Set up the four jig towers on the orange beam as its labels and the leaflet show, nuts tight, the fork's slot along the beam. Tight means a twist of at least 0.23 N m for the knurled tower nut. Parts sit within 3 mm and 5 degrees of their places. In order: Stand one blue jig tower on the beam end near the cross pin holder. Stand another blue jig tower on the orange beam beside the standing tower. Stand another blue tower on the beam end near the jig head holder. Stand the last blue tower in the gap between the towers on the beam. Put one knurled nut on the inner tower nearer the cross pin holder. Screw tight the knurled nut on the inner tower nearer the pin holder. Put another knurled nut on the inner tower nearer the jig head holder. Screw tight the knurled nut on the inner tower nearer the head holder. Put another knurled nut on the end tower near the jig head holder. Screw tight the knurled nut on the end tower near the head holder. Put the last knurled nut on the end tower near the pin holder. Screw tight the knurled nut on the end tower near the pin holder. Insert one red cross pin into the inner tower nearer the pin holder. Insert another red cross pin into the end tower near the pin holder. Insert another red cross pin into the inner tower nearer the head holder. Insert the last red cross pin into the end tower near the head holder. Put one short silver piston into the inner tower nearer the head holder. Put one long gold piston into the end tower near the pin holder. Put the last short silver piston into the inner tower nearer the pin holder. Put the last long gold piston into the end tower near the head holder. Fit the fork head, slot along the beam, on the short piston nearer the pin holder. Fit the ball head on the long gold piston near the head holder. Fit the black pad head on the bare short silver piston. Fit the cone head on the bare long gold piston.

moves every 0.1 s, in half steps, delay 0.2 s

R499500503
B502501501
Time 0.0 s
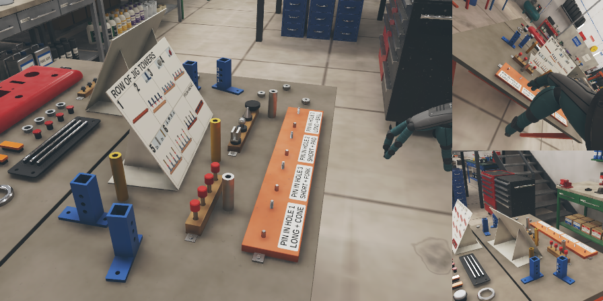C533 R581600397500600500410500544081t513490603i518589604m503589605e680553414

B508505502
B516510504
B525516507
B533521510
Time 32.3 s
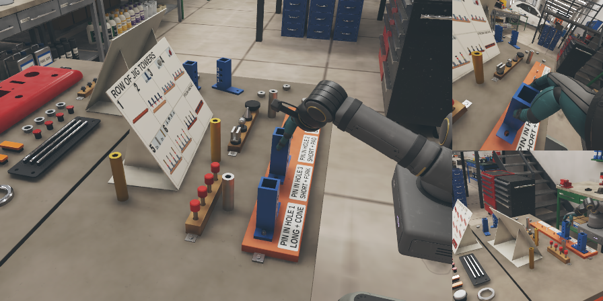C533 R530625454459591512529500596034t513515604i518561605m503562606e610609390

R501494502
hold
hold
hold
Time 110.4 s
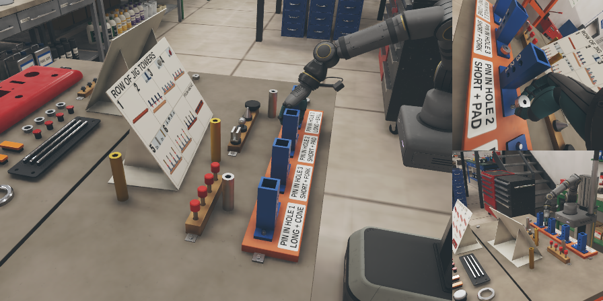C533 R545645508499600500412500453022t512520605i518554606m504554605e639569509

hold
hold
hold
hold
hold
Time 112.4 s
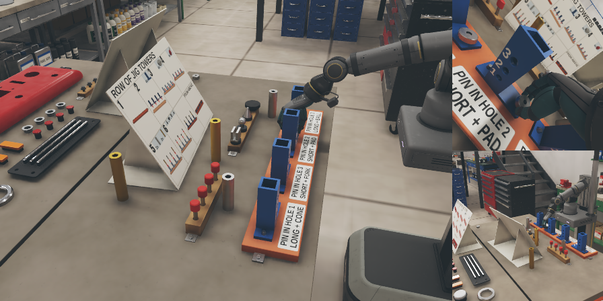C533 R545649508500600499401500517022t512520605i517554606m503555605e645580491

R503494501500502500500
hold
hold
hold
Rt501509498i500493498m500496498
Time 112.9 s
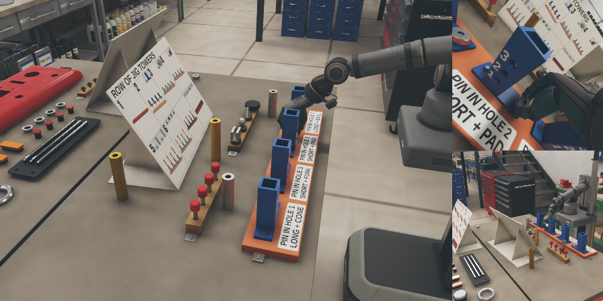C533 R545649508500600499402500519022t512520604i517555606m503555605e646581491

Rt500499500i500499500m500499500
Ri500501500m500501500
R501496502t500498500i500501500m500501500
Rt500498500i500502500m500502500
Rt500497500m500502500
Rt500496500i500507499m500506499
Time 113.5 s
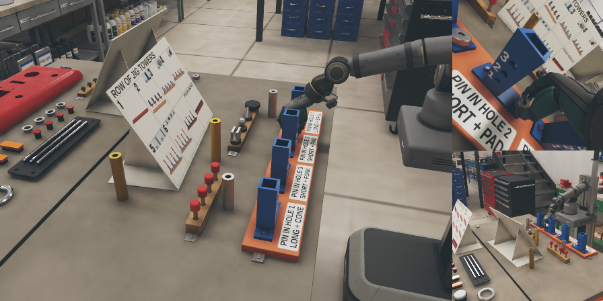C533 R545648508500600499402500519027t512518605i517557606m503557606e646581490

Rt500498500i500505499
Rm500503500
Ri501501500
R500500496
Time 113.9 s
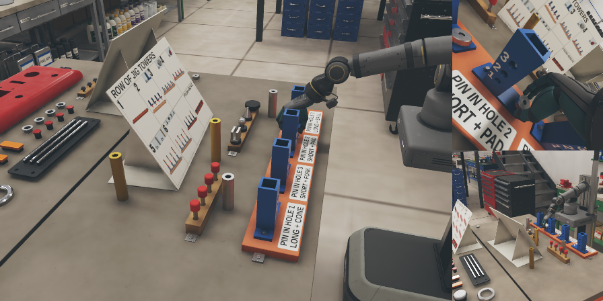C533 R545648508500600499402500519035t512515605i517563605m503563605e646581490

R501502486t501501500
R510502473
R527502468
R532500476
R523500500
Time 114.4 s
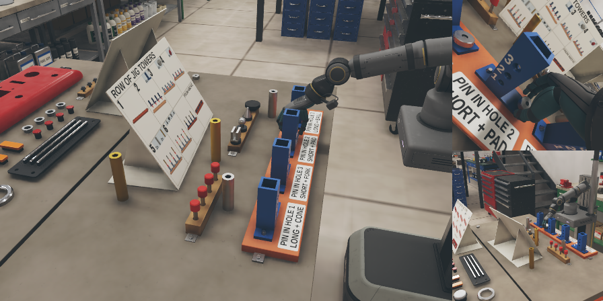C533 R546649505500600499402500519035t513516605i518563605m503563606e648582489

R513502525m501494498
R509502546m501490498
R515502556m499487497
R524502556m499485497e504480514
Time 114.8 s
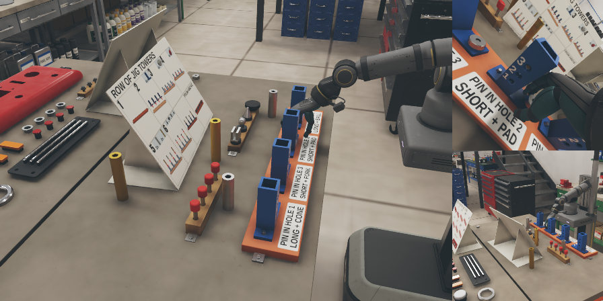C533 R549649504499600499402499518039t513516605i518563605m505572607e649579490

R501500546i498493500m499485497e487496510
R450500530i498487499m500493498
R425500512i498486499m500502501
R444500496i499494499m500505502
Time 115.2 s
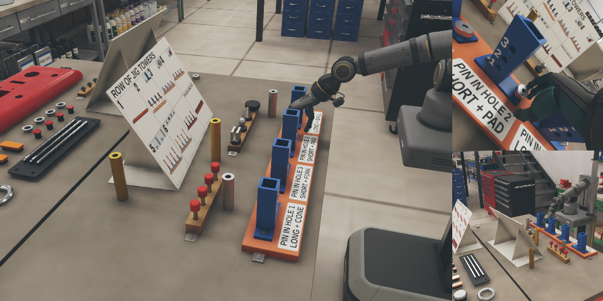C533 R550649512499600499402500519035t513516605i518569606m504558604e647578492

R478500478i500501500m500505502
R495498461
R490500455
R481500456500500500500t507505500m500501500
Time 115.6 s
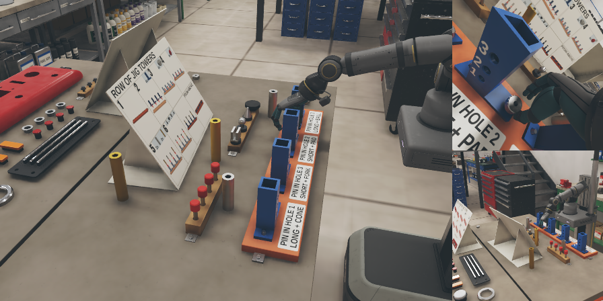C533 R542649512500600500402500519036t508513604i517560605m504562605e642582492

R501500462t510510500i500501500
R544500469t509513500
R570498484t504510499e566476482
R556498504t499501500
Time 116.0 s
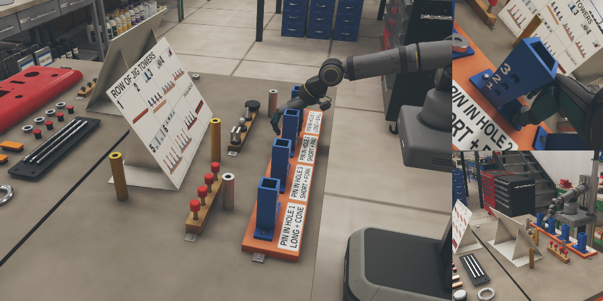C533 R541649504500600500402500519036t513514605i517562605m503563605e644584489

R528500528t497498500
R511502547m499494499
R516502558m499491498
R522502557m498487498
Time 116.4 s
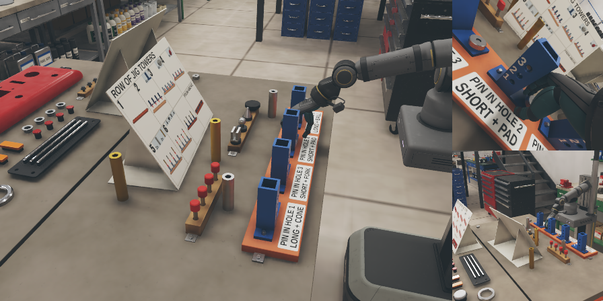C533 R549649504499600500402500518037t514518604i517562605m505571606e649580489

R501500548t500499500i499493500m499486497
R449500532i498487500
R425500512i499487499m500500501
R443502494i500495499m500504501
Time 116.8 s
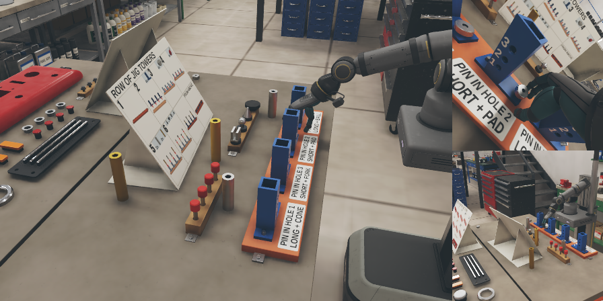C533 R550649512500600499402500519035t513517604i518568606m503559604e647577493

R479500476i500501500e490524487
R495498461t501502500
R490500455t504504500
R481500456t507505500
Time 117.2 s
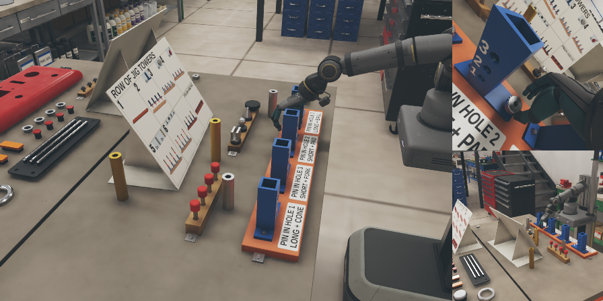C533 R542649512501600500402501519036t508513604i518561605m503562605e642582492

R501500462t510510500
R545500471t508513500
R570500484
R556498504t499501500
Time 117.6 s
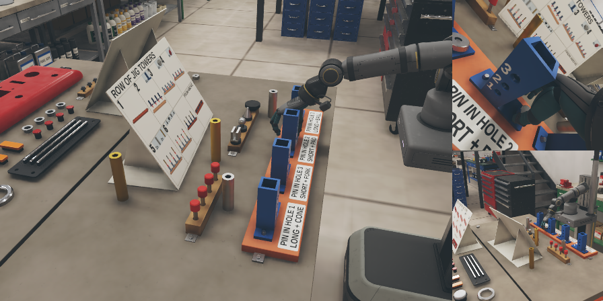C533 R541649504500600500402500519036t513514604i517562605m503563605e644584489

R525498527t498498500e518484503
R511502547t497497500m500494499
R516502558m499490499
R524502556m499487499
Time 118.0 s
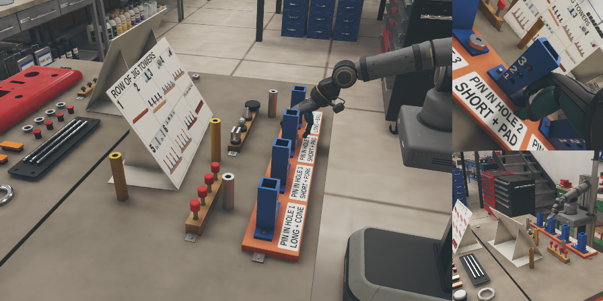C533 R549649504499600500402500518037t514517604i517562605m505571606e649580489

R501500548m499486498
R449500532i498487499
R425500512i499487499m500501500
R443502494i500495499m500504501
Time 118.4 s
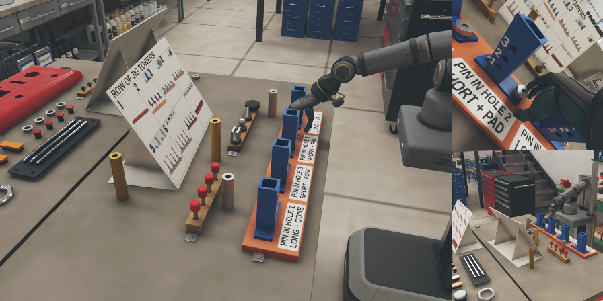C533 R550649512500600499402500519035t513516604i518568606m503559605e647577493

R479500484i500501500
R501498486
Rt504504500
Rt506504500
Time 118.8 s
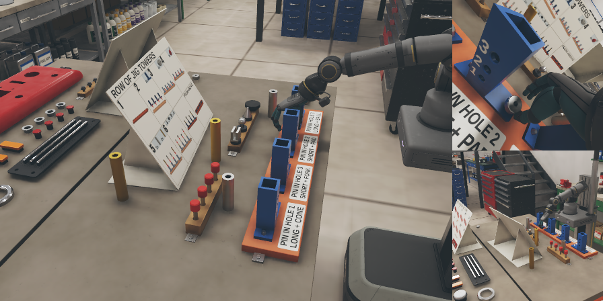C533 R542649512500600500402500519036t509513604i517561605m503562605e642581493

Rt507504500
Rt508504500
R497500495t509505500
R495500480t510505500
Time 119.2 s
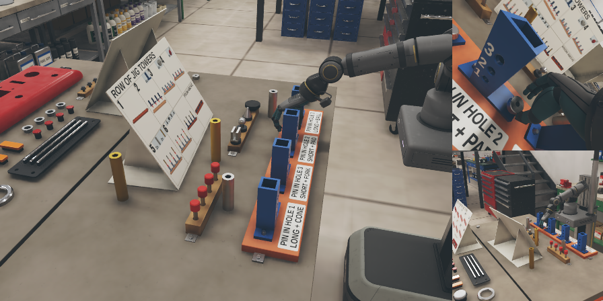C533 R542649512500600500402500519036t508514604i517562605m503562605e642581493

R490500464
R483500456t511507500
R483500459t513511500e499528482
R519500470t509514499e529508478
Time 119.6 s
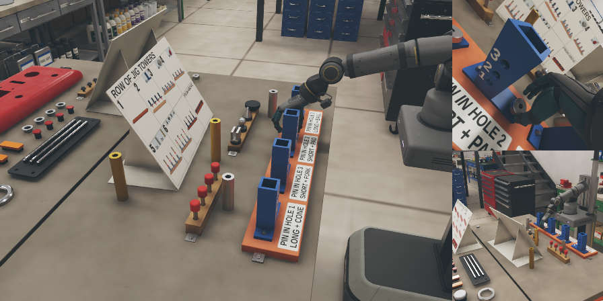C533 R542649507500600500402500518041t512509605i517562605m503562605e642583491

R565498476t501506499
R570498493t495498500
R543498514t493495500
R516502539
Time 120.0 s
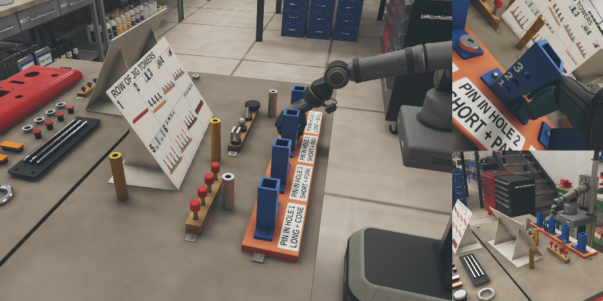C533 R548649502499600500402500519031t518521604i517562605m503565606e649582488

R511502554m500492498
R519502559m499489498
R518502554m499486497
R477500539i499490499m499488497
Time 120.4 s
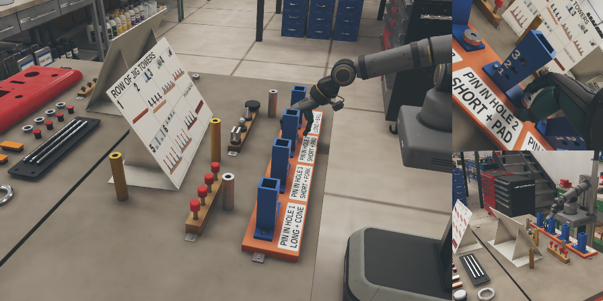C533 R549649508499600500402499518042t513516604i519571606m504569606e649578491

R432500522i499487499m500497499
R431502501i500490499m500502501
R461502486i500498500m500504501e473530490
R491500468i500502500m500503501
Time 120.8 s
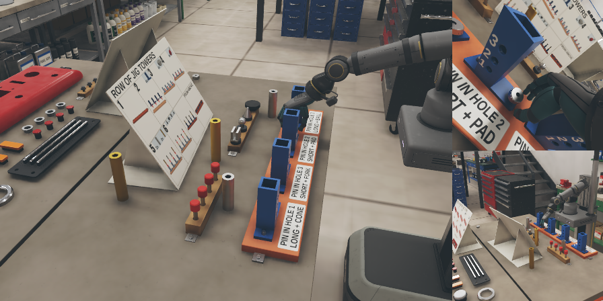C533 R543650513500600500402500519032t513516604i517560605m503559604e642580493

R495498456i500503501
R485500455t505504501
R484500458t509508501
R520500467t510512500
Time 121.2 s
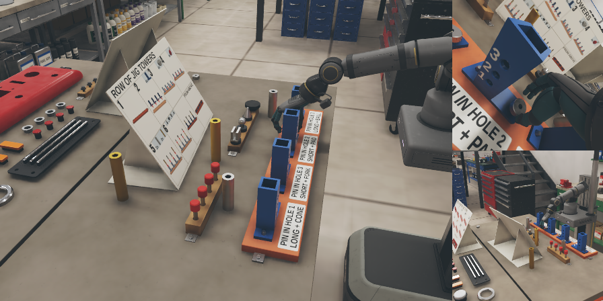C533 R542649508501600500402501519043t506507604i518562605m503562605e642583491

R563500477t506513500
R569498494t501504500
R543498514t498499500
R517500536t497497500
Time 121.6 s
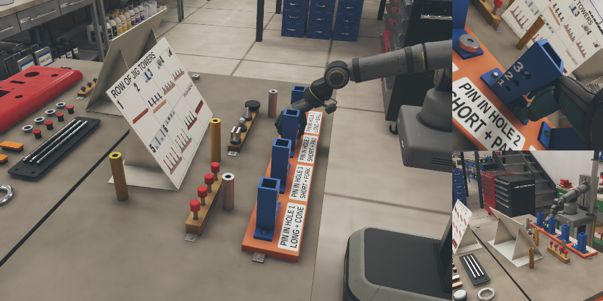C533 R547649503500600500402500519032t516520605i518562606m504565606e648581489

R511502554t498497500m499492499e498484515
R519502559m498489499
R518502554m498486498
R477500539i498490499m500488498
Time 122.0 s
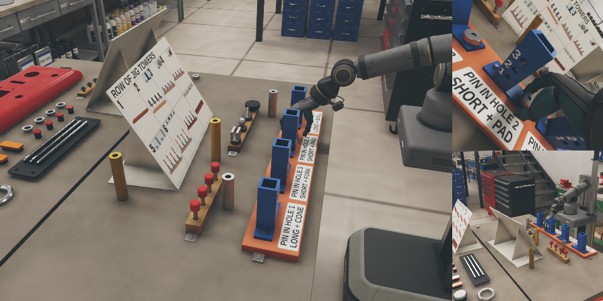C533 R549649508499600500402499518041t513517605i520571606m503569606e649578491

R432500522i498487499m500498499
R429500502i499489499m500503501
R461502486i500498500m500504501
R491500468i501502500
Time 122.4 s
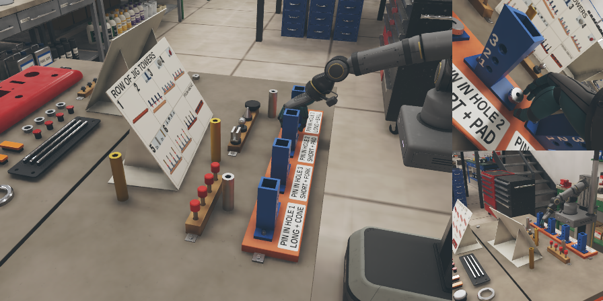C533 R543650513501600500402501519032t513516605i517560605m503560605e642580493

R495500456
R485500455t506504500
R484500458t509508500
R521500464t510512500e529506478
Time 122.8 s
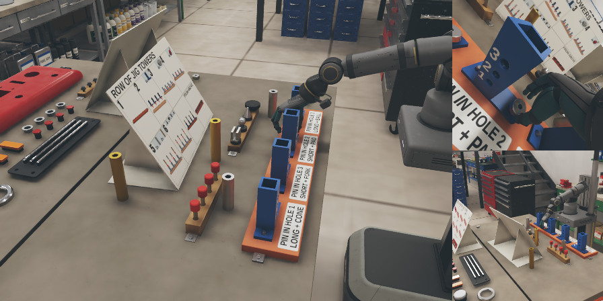C533 R542650508501600500402501519043t506507604i518562605m503562605e642583491

R564500474t506513499
R569498494t501504499
R541498515t498499500
R516500539
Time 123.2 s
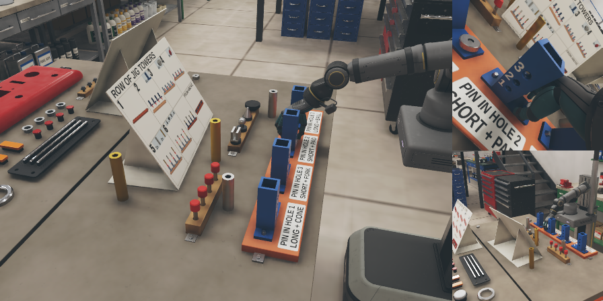C533 R547650502500600500402500519032t516519604i518562605m503565606e648582488

R511502554m499492498
R520502558t499498500m499489498
R518502554m499486497
R477500539i497490500m500488497
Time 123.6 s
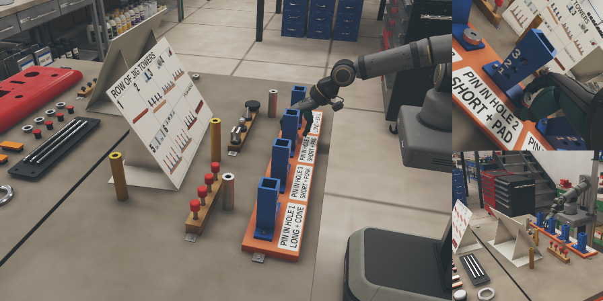C533 R549650508499600500402500518041t513517604i520571606m503569606e649578491

R432500522i498486499m500497499e437534507
R432500503i499489499m500503501
R463502489i500498500
R494500485i500502500
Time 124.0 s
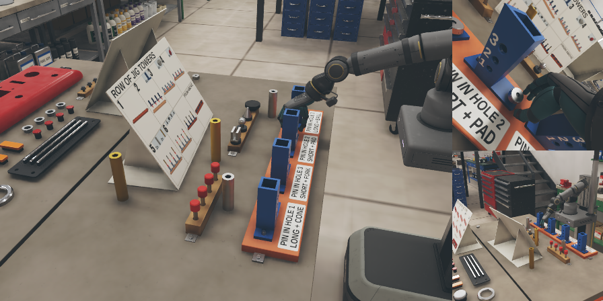C533 R543650513500600500402500519032t513516604i517560605m503559604e642580493

Rt502503500
Rt504504500i500502500m500501500
Rt506504500
Rt507505500
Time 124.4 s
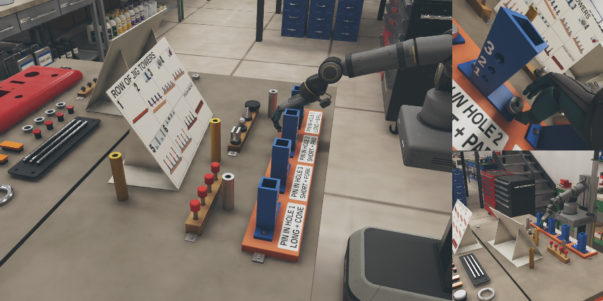C533 R542650512500600500402500519036t508514604i517562605m503562605e642581493

Rt508505500
R497500488t509505500
R494500471t510506500
R487500459
R478500455t512509500
R497500464t512513500
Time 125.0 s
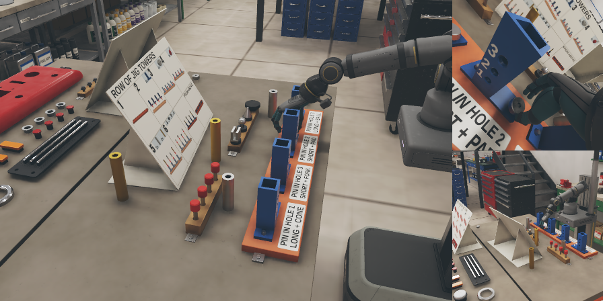C533 R542650509501600500402501519041t509509604i517562605m503563605e642582491

R546500473t505512499
R572498485t497501500e567476484
R558498503t494496500
R525500527t493495500
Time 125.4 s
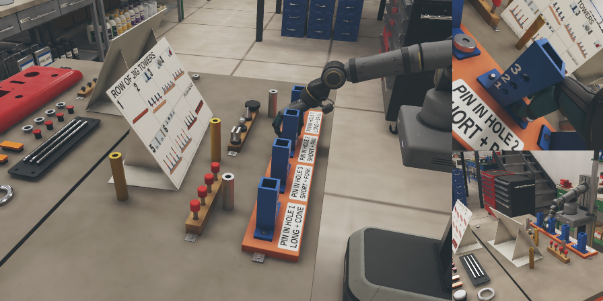C533 R546650503500600500402500519029t519521604i517562605m503563605e647582489

R511502547
R516502558t498498500m499491499
R525502557m498488499
R501502548m499486498
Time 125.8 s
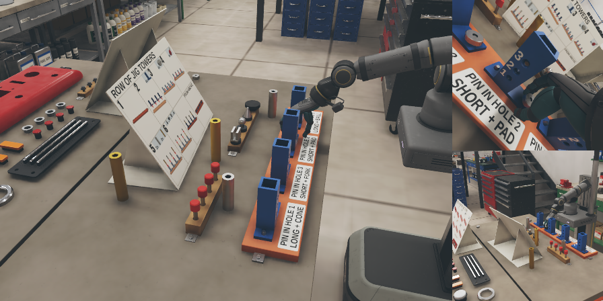C533 R549650507499600499402499518041t513517604i519568606m504572606e649578491

R451500531i498488499
R425500512i499487499m500500499
R445502493i500495500m500504501
R477502477i500500501
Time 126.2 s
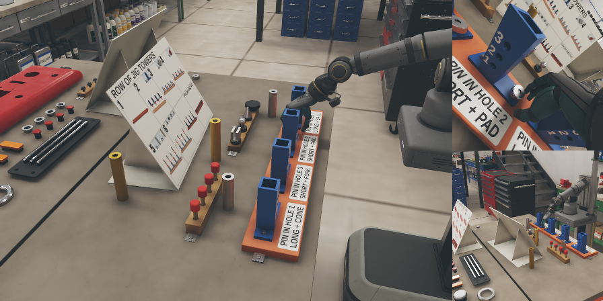C533 R545650513500600500402500519032t513516604i517562605m503558604e643579494

R495500461i501503501e506520478
R490500455t504504500
R481500456t508505500
R498500462t511510501
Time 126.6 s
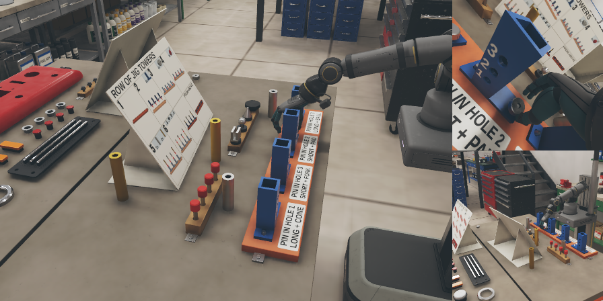C533 R542650509501600500402501519041t505509604i518562606m503562605e642583492

R544500469t510514500
R574500484
R568498501t499501500
R540500525t497497500
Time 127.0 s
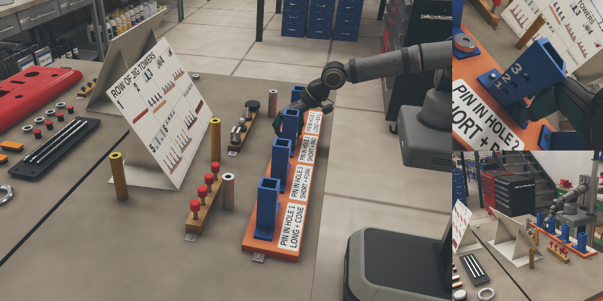C533 R546650503500600500402500519031t516519605i518563606m503563605e647582489

R522502545m500493499e510480513
R517500560m499487498
R513500569m496482497
R486500566m495478496
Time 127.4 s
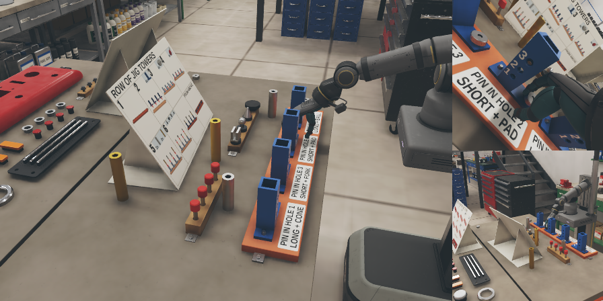C533 R550650505499600499401499517042t513516605i520564606m508578607e650577491

R441500558i495495499m495475495
R429500533i491488499m499481495
R447502492i497494499m500500501
R480504470i500499500m501507503
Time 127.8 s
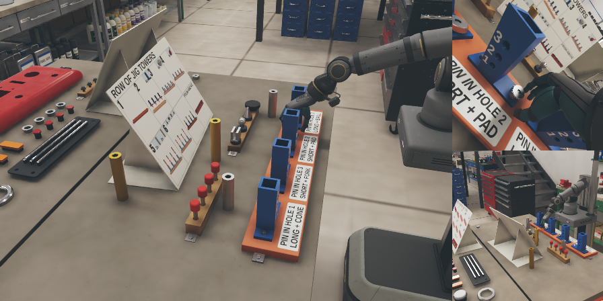C533 R544650514500600499402500518031t513516605i518563605m503555602e643579494

R494500459i501501500m501508503
R490500452t504502500
R480500454t509502500
R501500455t514504501m500501500e513518478
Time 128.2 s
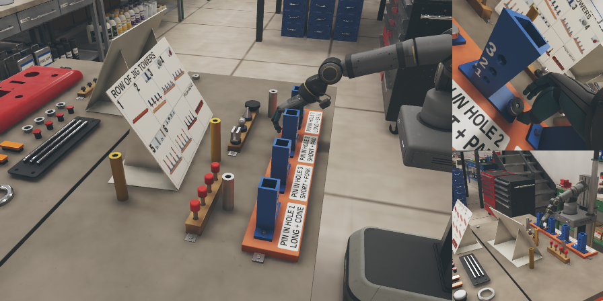C533 R542650510500600500402500519036t500513603i518562605m504562605e641582492

R546498459t518511501e552494474
R572498476t516515500
R568498501t504505500
R543498526t498500500
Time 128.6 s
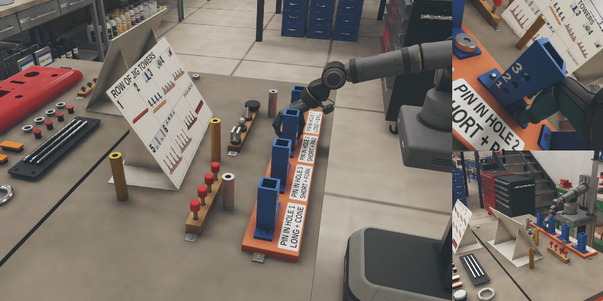C533 R546650502500600500402500519033t516517604i518563605m504563605e647582489

R525502546t495498501
R518502562t496498500m498488498
R510502571m496483497
R498500571t499499500m494477497
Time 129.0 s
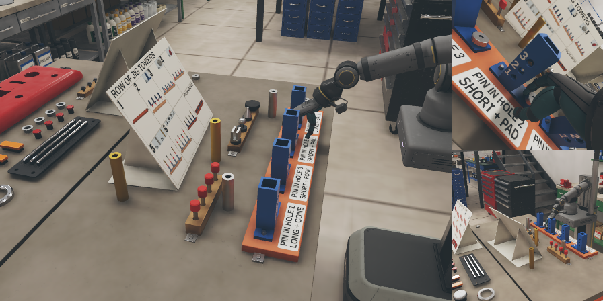C533 R551650505499600499401499517041t514517605i519563605m509578607e651577491

R481500570i497500500m494473496
R501498506500500500500t500494500i494504500m496475495 B500500500
Ri491507500m497477494
Ri492498500m499499499
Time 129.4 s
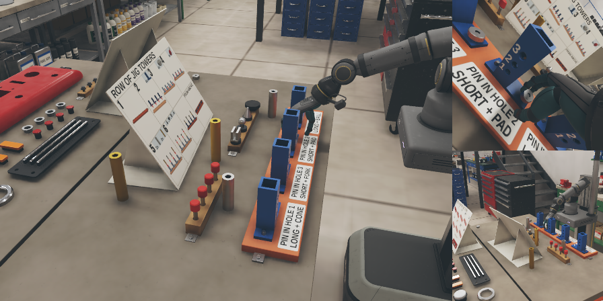C533 R549650511500600499401500515039t513515604i524571606m503561605e647575495

R509500483i494493500m500507502
Ri496490500m501508502
Ri498487500m502508502
R499496491499502498500i498485499m502508502
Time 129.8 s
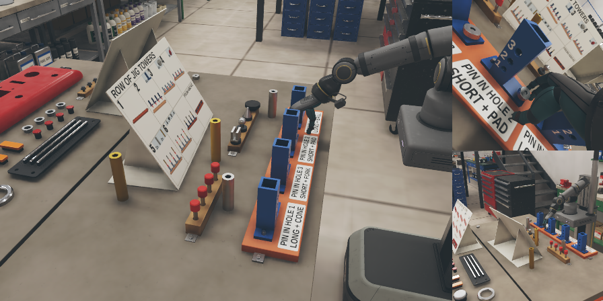C533 R551650509499600499401499515046t513511604i515578605m501561604e649575494

R497490490501506497500i499483499m503509502
R485482495i499481499m504510502
R471474498i500480498m504511501
R468472500i500479498m505511501
